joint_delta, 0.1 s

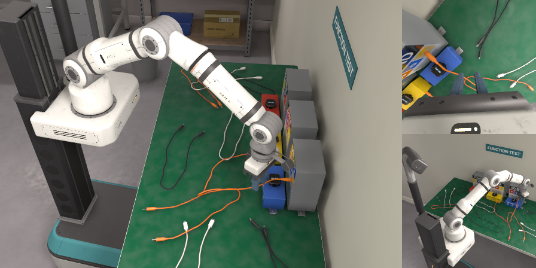R joints 20 52 70 0 57 8, 695 -226 135, 0 0 -100, -46 -89 0, 25. Torso joints 540. Base. Camera 718 -1058 1090, -17 71 -68, 97 23 0

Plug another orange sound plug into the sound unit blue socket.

R530473572501459644500 B500500500
